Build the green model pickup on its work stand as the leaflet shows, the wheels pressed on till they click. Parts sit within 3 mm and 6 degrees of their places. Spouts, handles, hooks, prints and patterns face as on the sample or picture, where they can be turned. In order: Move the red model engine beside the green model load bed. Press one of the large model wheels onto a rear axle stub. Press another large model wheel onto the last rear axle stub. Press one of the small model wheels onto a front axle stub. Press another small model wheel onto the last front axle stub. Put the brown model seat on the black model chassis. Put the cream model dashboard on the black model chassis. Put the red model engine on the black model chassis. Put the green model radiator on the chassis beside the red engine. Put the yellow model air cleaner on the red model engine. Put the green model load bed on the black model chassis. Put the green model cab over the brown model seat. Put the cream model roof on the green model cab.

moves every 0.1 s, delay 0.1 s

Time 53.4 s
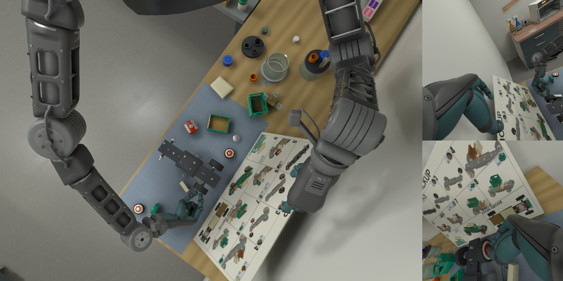C580 R492735247542531585570549448000t516538622i516561624m507544571r490540563e416662284 L545659252501600500531500595035t515488624i515419625m507456574r490460566e590667333

R494499490498499500500t500480500i500512500
R488500484496499499500t500493500i500504500
R479499480492499498500t500499500
R472499480488499498500
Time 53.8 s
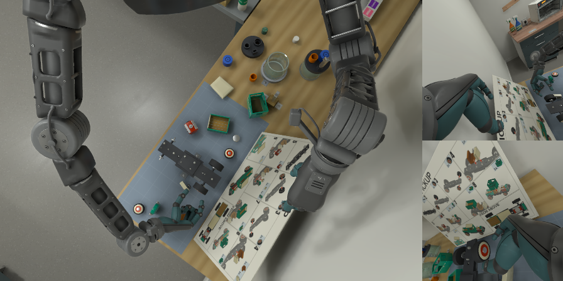C580 R488735241542533585571546447035t515512624i515580625m507543574r490540566e419662283 L545659252501600500531499595035t515488624i515419625m507456574r490460566e590667333

R464499484484498498500t500502500
R459499490483497498500
R457500495483496498500
R458500497484496498500e466491508
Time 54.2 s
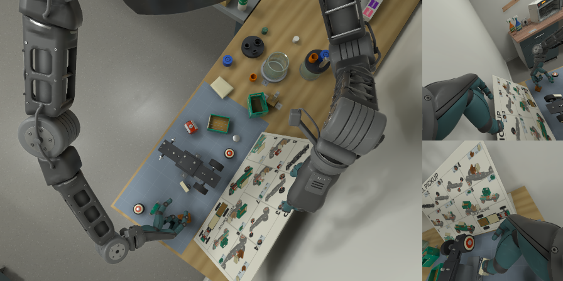C580 R474735235541549577574533441033t515514624i515580625m507543574r490540566e411660284 L545659252501600500531500595035t515488624i515419625m507456574r490460566e590667333

R458501497484496498500e469490509
R458502498484496499500
R458504499484495499500
R460507500484494499500
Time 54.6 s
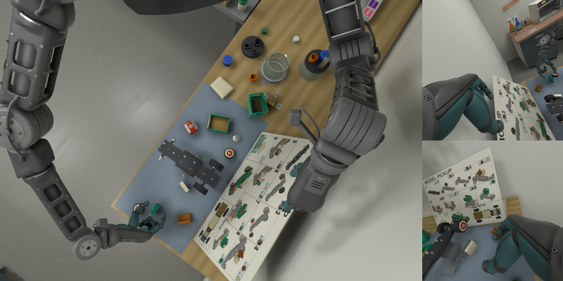C580 R456736234538565566578516439032t515514624i515580625m507543574r490540566e397656288 L545659252501600500531500595035t515488624i515419625m507456574r490460566e590667333

R467514500485494499500
R476520500487495500500
R487523501490497500500
R495521501494498500500
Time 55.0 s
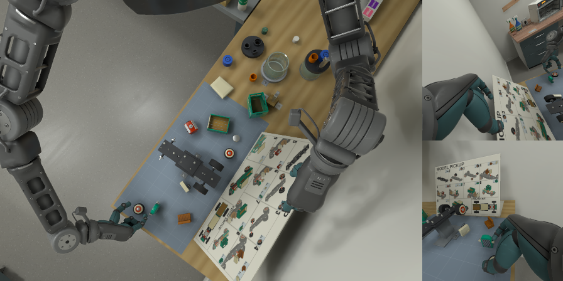C580 R441743233533579551583501444032t515514624i515580625m507543574r490540566e392658293 L545659252501600500531499595035t515488624i515419625m507456574r490460566e590667333

R500513500497499500500
R501505500
hold
hold
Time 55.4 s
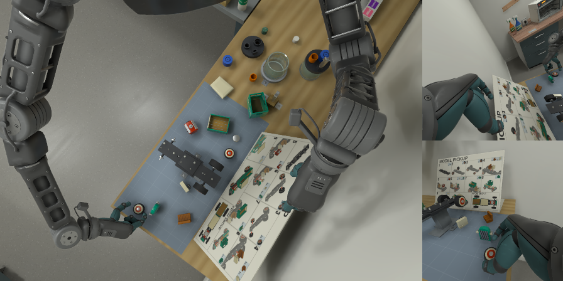C580 R441748233533581549584499445032t515514624i515580625m507543574r490540566e394660293 L545659252501600500531499595035t515488624i515419625m507456574r490460566e590667333

R501507500
R501514500
R502516500
R501513500
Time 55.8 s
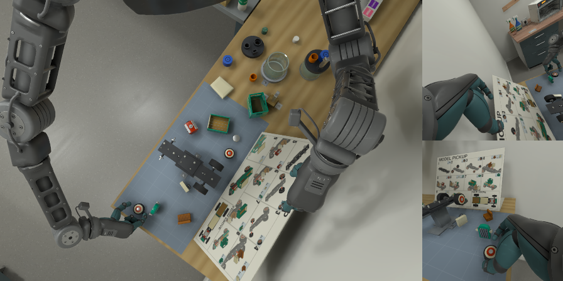C580 R441751233533581549583499445032t515514624i515580625m507543574r490540566e397662293 L545659252501600500531499595035t515488624i515419625m507456574r490460566e590667333

R500507499
hold
hold
Rt500506500i500494500
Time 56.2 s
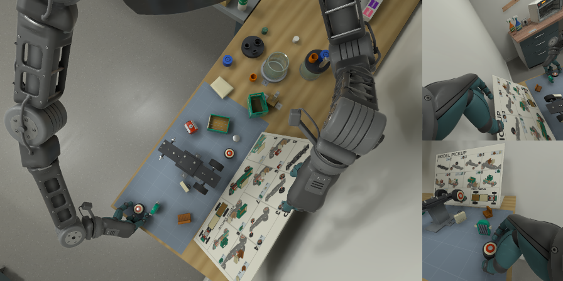C580 R441754233533581549583499445032t516514624i515579625m507543574r490540566e402664292 L545659252501600500531499595035t515488624i515419625m507456574r490460566e590667333

Rt500512500i500488500
hold
Rt499510500i500489500
Rt499500500i500497499
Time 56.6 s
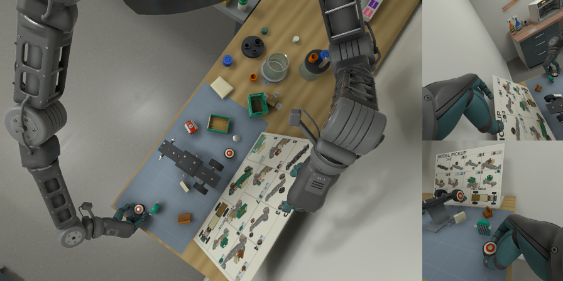C580 R441754233533581548583499445020t516522624i515572626m507543574r490540566e402664292 L545659252501600500531500595035t515488624i515419625m507456574r490460566e590667333

Rt500505499i501491498m500501499r500500499
Rt501512497i502486496m500500497r500500497
Rt501515496i502484496
R500499501t501516496i502483496m500500497r500500497
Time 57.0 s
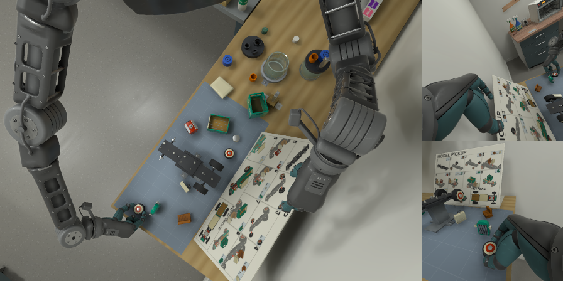C580 R441754233533581549583499445019t516522624i516570625m507543572r490541564e402664292 L545659252501600500531499595035t515488624i515419625m507456574r490460566e590667333

R500489500t500511498i501488498m500500497r500500497
R500476500t499506499i500492499m500500497e473483503
R499462499m500500497r500500497e465474504
R500453500t500507499m500500497r500500497e463470506
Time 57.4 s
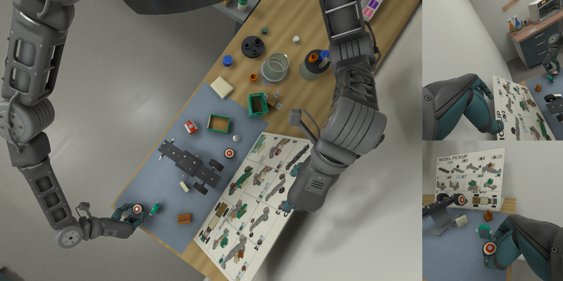C580 R441748233533581549584499445020t515522624i515570626m507543568r490541561e396661293 L545659252501600500531500595035t515488624i515419625m507456574r490460566e590667333

R502449503500499500500m500500497
R504449507499499501500t501510498i502490497m500500497r500501498
R508457514494498505500t501512498i502488497m500501498
R513467521489497509500t501514497i502487497m500501498r500501498
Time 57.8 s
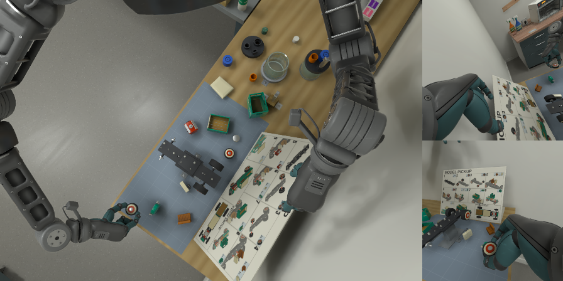C580 R442727235530583547584500446020t515522624i515569625m507543565r490541558e381648296 L545659252501600500531500595035t515488624i515419625m507456574r490460566e590667333

R517477527487496511500t501515497i502486497r500501499
R519483529487496512500t501517496i502485496m500501499r500501499
R519488530487495512500
R519491530487495511500
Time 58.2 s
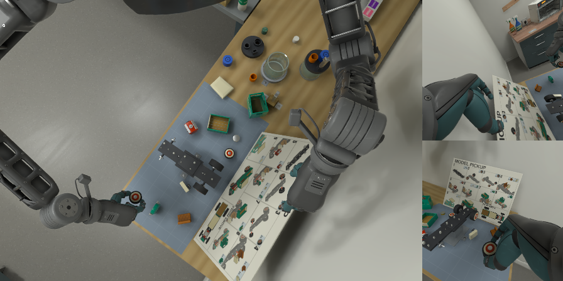C580 R448718246513594531586505450020t515522624i515569625m507545563r490542556e369636303 L545659252501600500531499595035t515488624i515419625m507456574r490460566e590667333

R519493531488495512500
R519495532488495512500
R520496531488496513500
R519498531488496513500
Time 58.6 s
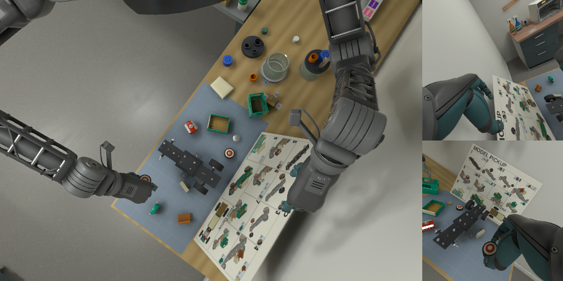C580 R456716260491599512588513454020t515522624i515569625m507545563r490543556e366631306 L545659252501600500531499595035t515488624i515419625m507456574r490460566e590667333

R519498530487496513500
R519500530487495513500
R519501530488496514500e516517484
R519502530488496514500
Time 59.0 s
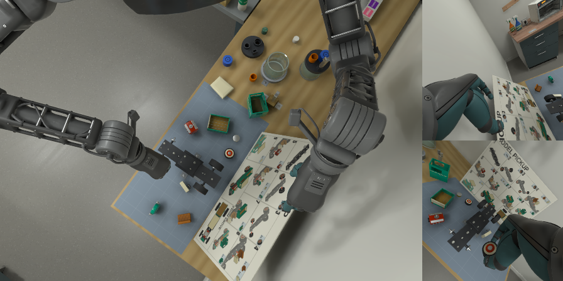C580 R462716271474596495588521457020t515522624i515569625m507545563r490543556e368635304 L545659252501600500531499595035t515488624i515419625m507456574r490460566e590667333

R519502530488496514500
R519503531488496514500
R519504531488496514500
R518506530489496514500
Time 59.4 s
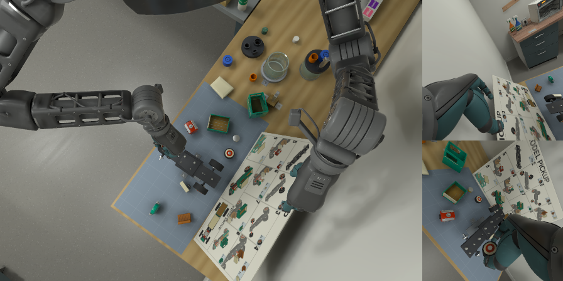C580 R470716284454585474584532456020t515522624i515569625m507545563r490543556e383650295 L545659252501600500531499595035t515488624i515419625m507456574r490460566e590667333

R518508530489496515500
R518509530489496515500
R518511530489497515500e557534495
R515513528490497515500e556530499
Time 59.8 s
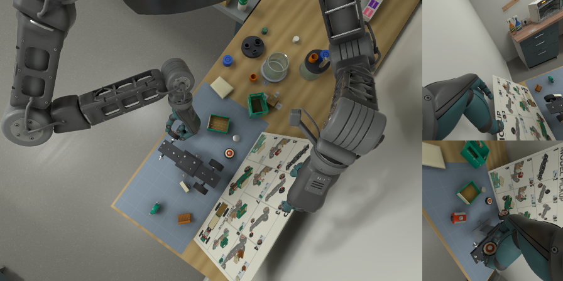C580 R477720296440568459578542454020t515522624i515569625m507545563r490543556e405665291 L545659252501600500531499595035t515488624i515419625m507456574r490460566e590667333

R512515522492498512500e545523503
R510517517494498509500e543506493
R509518516496498507500t501514497i502487497r500501499e561481473
R505519508496499506500t501512497i502488497e570463464
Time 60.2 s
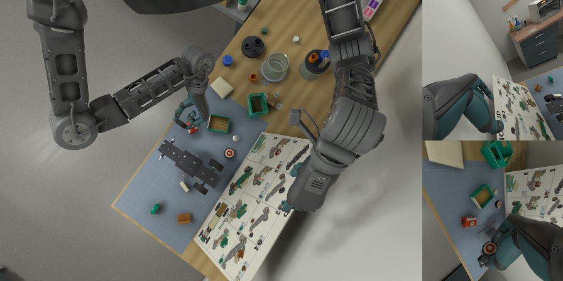C580 R482726305432555451573549453020t515522624i515569625m507545563r490543556e427668286 L545659252501600500531499595035t515488624i515419625m507456574r490460566e590667333

R495524494497500504500t501514497i502486497e541471478
R487527485499501502500t501516496i502485496e506487492
R484519483i502484496
R489508484t501515497i502485496
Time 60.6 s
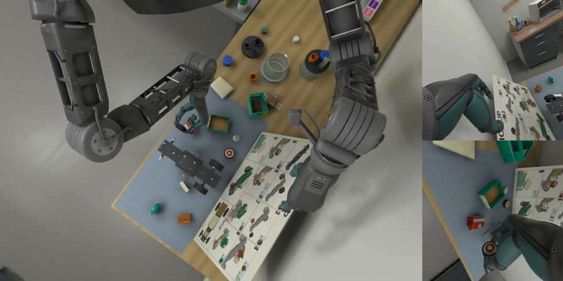C580 R479735301430550449571550451020t515523624i515569625m507545563r490543555e437660281 L545659252501600500531499595035t515488624i515419625m507456574r490460566e590667333

R495501490t501513498i502487497
Rt501508498i501491498
Rt501507499i501493499r500500501
R500500500m500500501r500499501
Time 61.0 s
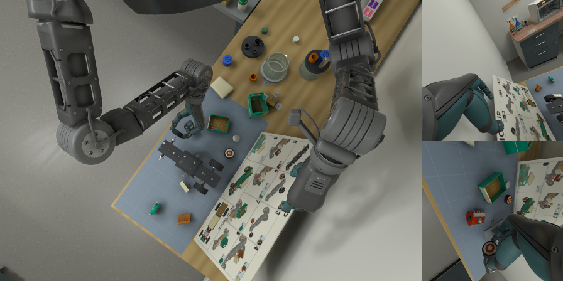C580 R477736298430550449571550451021t516522624i515569625m507545563r490543555e434658279 L545659252501600500531499595035t515488624i515419625m507456574r490460566e590667333

hold
R499499497r500499501
R499499495
R498499495
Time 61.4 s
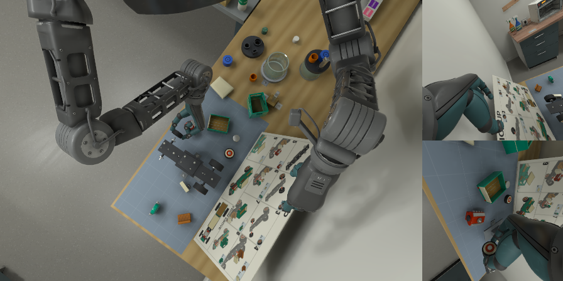C580 R477735297430550450571550451021t516522624i515570626m507545564r490542557e433658279 L545659252501600500531499595035t515488624i515419625m507456574r490460566e590667333

R498500496
R498500497
R498500497
R498500497
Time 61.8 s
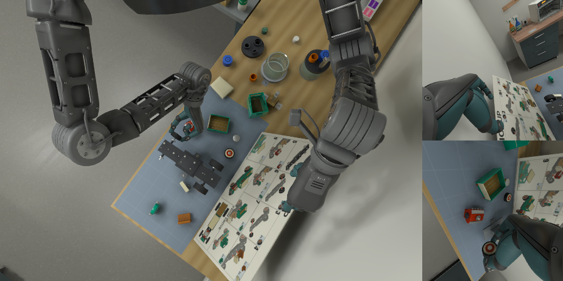C580 R476735295430550450571550451021t516522624i515570626m507545564r490542557e432657279 L545659252501600500531499595035t515488624i515419625m507456574r490460566e590667333

R497500496
R497500495
R497500496
R499500498
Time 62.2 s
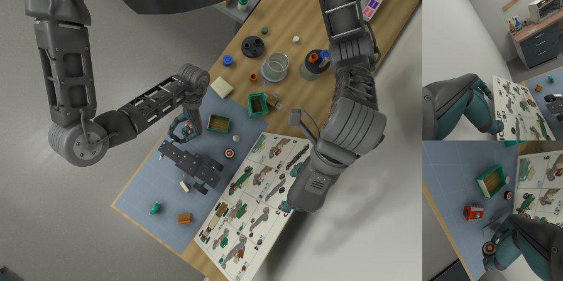C580 R475735294430550450571550451021t516522624i515570626m507545564r490542557e430656278 L545659252501600500531499595035t515488624i515419625m507456574r490460566e590667333

Rt500509498i501491498
Rt500510498i501490497
Rt500512498i501488497m500500499r500501499
R499500498t501519495i502482495m500499500
R498500497t502532489i504470489m500499501r500500501
R497500495t504542482i507460481m500500501r500500501
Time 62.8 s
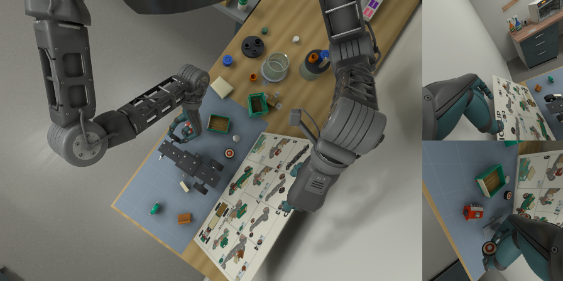C580 R475735293430551450571550451019t516523624i514569625m507544564r490543556e430656278 L545659252501600500531499595035t515488624i515419625m507456574r490460566e590667333

R496500494500500500500t504542482m500501500r499500500
R495500493t504542482m500501499
R494500492r500500499
R494501491i507460481
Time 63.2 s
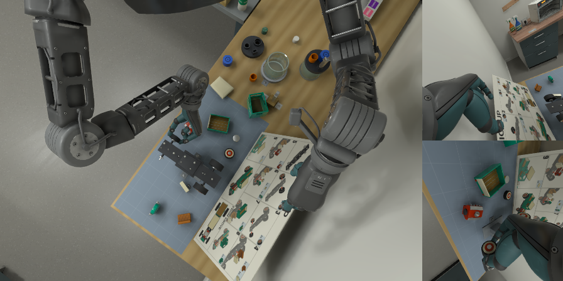C580 R475735293431551450572550452018t517524624i515568625m507545563r489543556e429655277 L545659252501600500531499595035t515488624i515419625m507456574r490460566e590667333

hold
hold
hold
R496501495500500500500
R498500497
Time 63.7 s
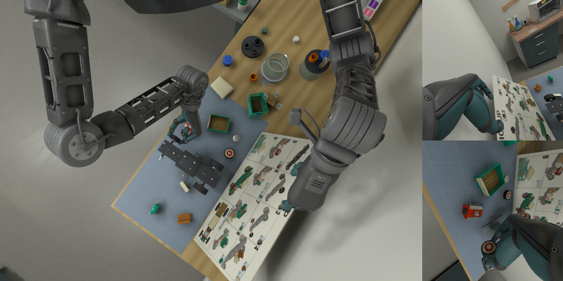C580 R475735293431552450572550452018t518523624i516568625m507545563r490543556e429655277 L545659252501600500531499595035t515488624i515419625m507456574r490460566e590667333

R499500499
R501501501
R502501502
R502500503
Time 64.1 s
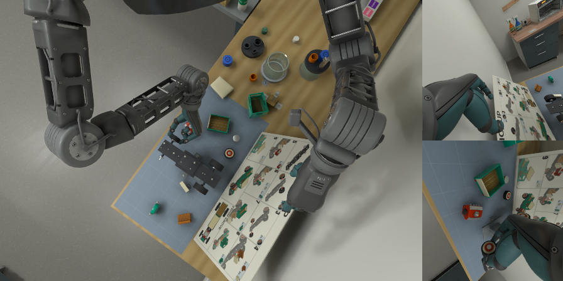C580 R475735293431551450572550452018t517524624i516568625m507545563r490543556e429655278 L545659252501600500531499595035t515488624i515419625m507456574r490460566e590667333

R502500503t503534487i506466485m500500499r500500499
Rt502527491i504472490
hold
R501500502t503531489i506469488
Rt502525492i504474491
R501500501t501509498i502491498
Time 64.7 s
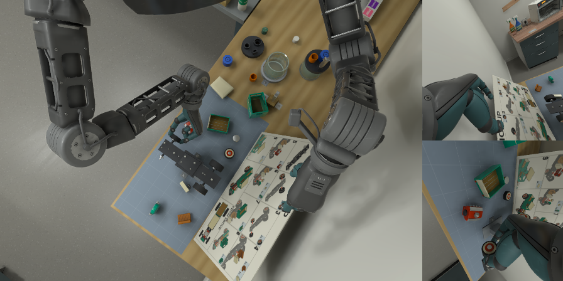C580 R475735294430551450572550452019t516523624i514569625m507545562r490543555e430656278 L545659252501600500531500595035t515488624i515419625m507456574r490460566e590667333

R500500500t500499500i500501500
R501500502t500497500i500503500
R503500504t500495500i500505500
R508500511499501499500t500489500i501511500m500499505r500498505e511505502
R514500517499502497500t499492500i500509500m500498507r500499506e516510505
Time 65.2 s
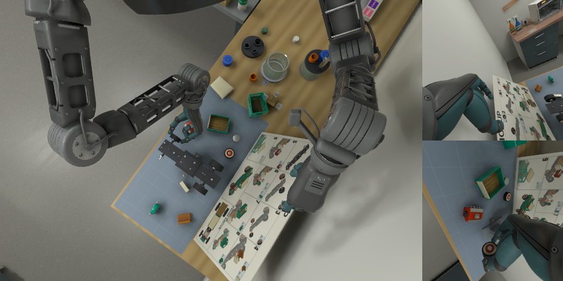C580 R476735295430551450572550452025t516519624i515573625m507545562r490543555e430656278 L545659252501600500531499595035t515488624i515419625m507456574r490460566e590667333

R525500515498504492500t499496500i500505500m500499508r500500507e518512507
R534500508497505488500m499500507r500499506
R541500496496507485500i500499500
R542501486496508484500t500501500m500500503r500498503
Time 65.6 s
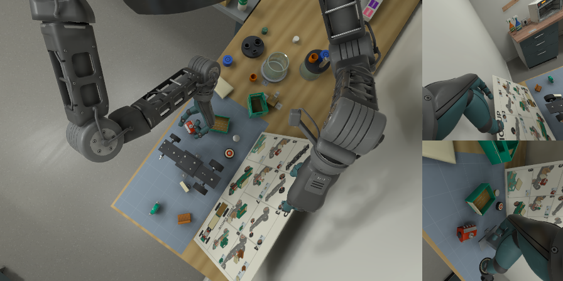C580 R488735300435559452575539446034t515513624i515580625m506544572r490541564e437661281 L545659252501600500531499595035t515488624i515419625m507456574r490460566e590667333

R542502479496508484500
R542503478497508485500m500500501r500500501e515502503
R541504477497509485500e516502504
R540506477497509485500e515504505
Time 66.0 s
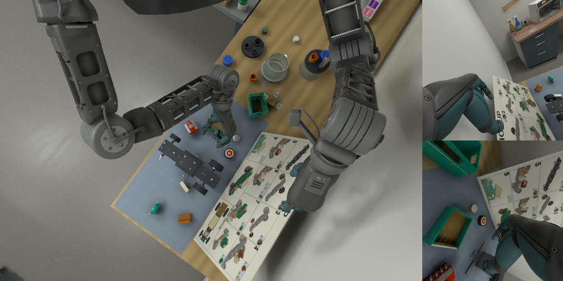C580 R506737291443570456573519435033t515514624i515580625m506544574r490540566e443663283 L545659252501600500531499595035t515488624i515419625m507456574r490460566e590667333

R534513480498508485500e513508508
R527520484499508487500
R515523490499506490500
R506522496499504494500
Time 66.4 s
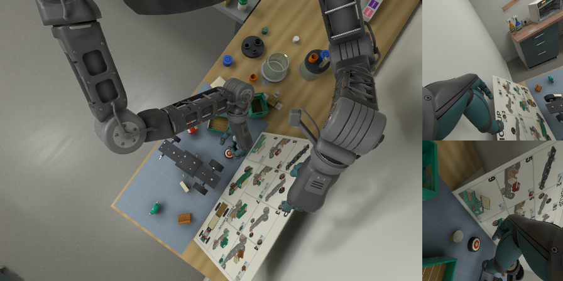C580 R520745283453580461566502425033t515514624i515580625m506544574r490540566e450667288 L545659252501600500531499595035t515488624i515419625m507456574r490460566e590668333

R500514500499501497500
hold
hold
hold
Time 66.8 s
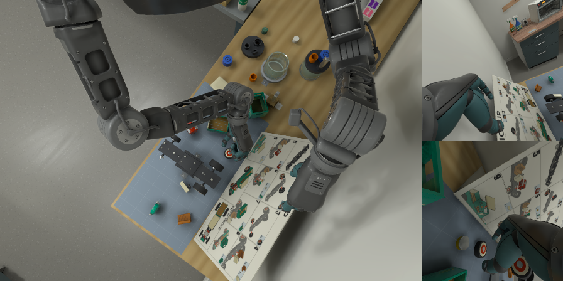C580 R521748283455580461565499424033t515514624i515580625m506544574r490540566e450669289 L545659252501600500531499595035t515488624i515419625m507456574r490460566e590668333

R499507499
R499514499501500500500
R499516500
R500513501
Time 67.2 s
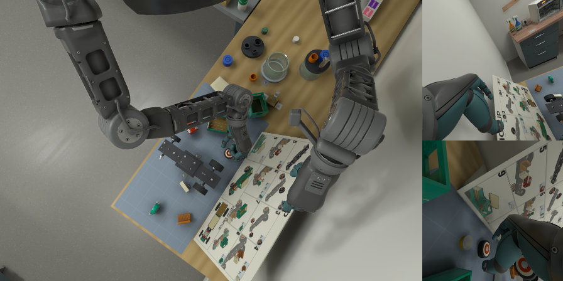C580 R520752283455581462565500424033t515514624i515580625m506544574r490540566e450670290 L545659252501600500531499595035t515488624i515419625m507456574r490460566e590668333

R500508501
hold
hold
hold
Rt500512500i500488500
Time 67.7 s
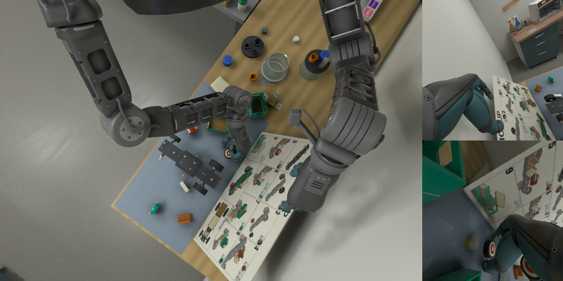C580 R520755283455581462565500424033t515514624i515580625m506544574r490540566e451672291 L545659252501600500531499595035t515488624i515419625m507456574r490460566e590668333

hold
Rt500511500i501488500
Ri500497500
Rt500503499i501493498
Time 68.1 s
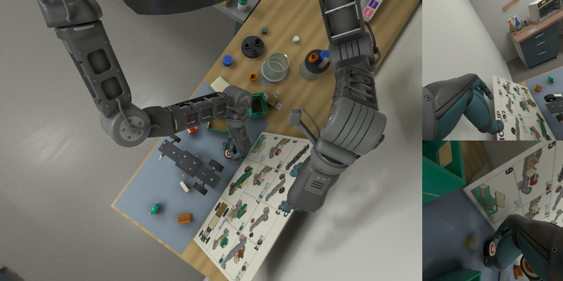C580 R520755283455581462565500424020t515523625i515571626m506544574r490540566e450672291 L545659252501600500531499595035t515488624i515419625m507456574r490460566e590668333

Rt501509498i502488497m500500497r500500497
Rt501514496i502483495
Rt501515496i501486496m500500497r500500497
R500494500t501516496i501485496m500500497r500500497e501495496
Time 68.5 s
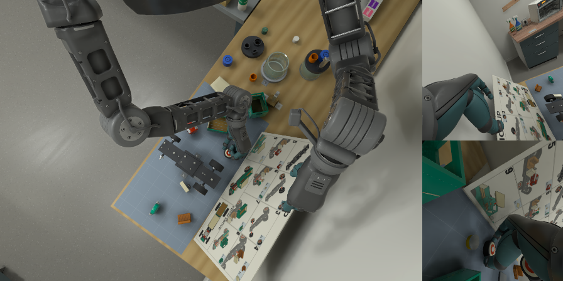C580 R520755283455581462565500424019t515522624i516569625m506544572r490540564e450672291 L545659252501600500531499595035t515488624i515419625m507456574r490460566e590668333

R500482500m500500497r500500497e499491492
R501469499m500500497e495487488
R500458500m500500497r500501497e493485485
R500450499e493482483
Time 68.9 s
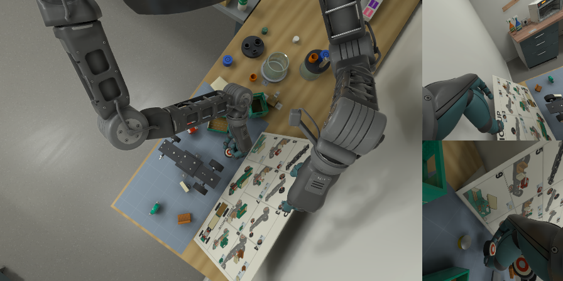C580 R520745283456581462565500424018t515523624i515569625m506544568r490540560e449667287 L545659252501600500531500595035t515488624i515419625m507456574r490460566e590667333

R500448499m500500497r500501497e493481484
R497453498504501498500e487482485
R491463495510502495500m500500497r500501498
R481475491514503493500
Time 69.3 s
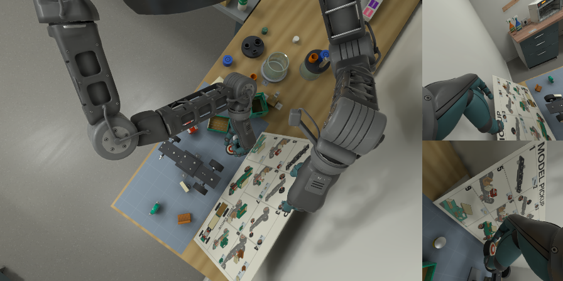C580 R520725283458584465565501424019t515523624i515569625m506544565r490542557e442659280 L545659252501600500531500595035t515488624i515419625m507456574r490460566e590668333

R474486487516503491500
R469495486516502491500m500501499r500501499
R467499486516502491500e443485500
R467501486516502492500
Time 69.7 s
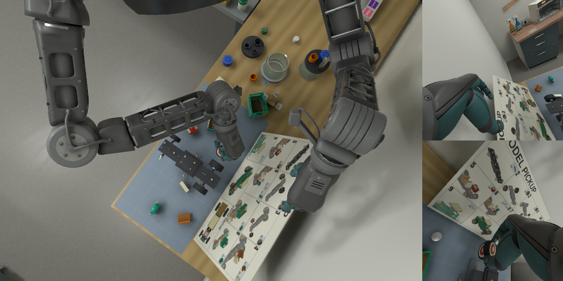C580 R509720278468594487563511423019t515523624i515569625m506544563r490543556e419654278 L545659252501600500531500595035t515488624i515419625m507456574r490460566e590667333

R467502485516503492500
R467503486517503491500
R467504486517503491500
R467505486516502492500
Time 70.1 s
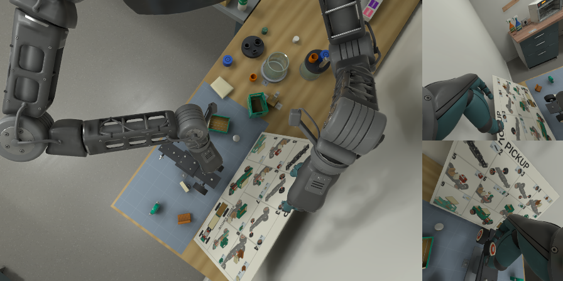C580 R497721274479597508562520424019t515523624i515569625m506545563r490543555e402649281 L545659252501600500531500595035t515488624i515419625m507456574r490460566e590667333

R468506486516502492500
R468506486516503491500
R467506485517503491500
R467508486517503492500
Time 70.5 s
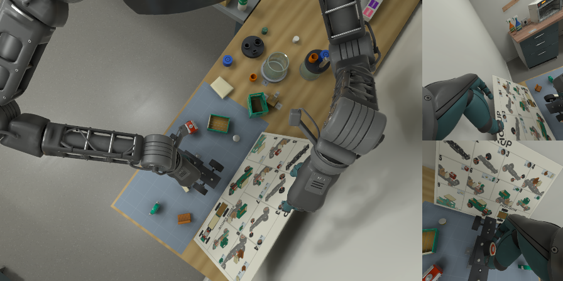C580 R484723269491595531563530428019t515523624i515569625m506545563r490543555e386643288 L545659252501600500531500595035t515488624i515419625m507456574r490460566e590667333

R468508486516502492500
R468509487516502492500
R468510488517503492500e493498506
R468511489517503492500
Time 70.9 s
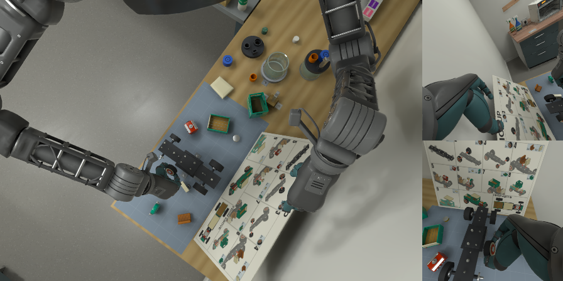C580 R468726263505583556565539435019t515523624i515569625m506545563r490543555e378640294 L545659252501600500531500595035t515488624i515419625m507456574r490460566e590667333

R469512489517502492500
R471515492517502492500
R474517496517502491500
R483516505515502492500
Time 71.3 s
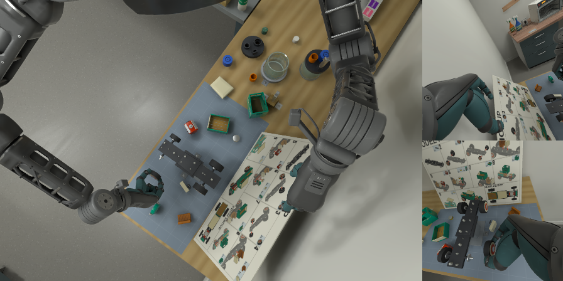C580 R457731260515568572568546443019t515523624i515569625m506545563r490543555e379643295 L545659252501600500531500595035t515488624i515419625m507456574r490460566e590667333

R499512515512501494500
R510508521508501497500
R514503521
R509500515501500500500
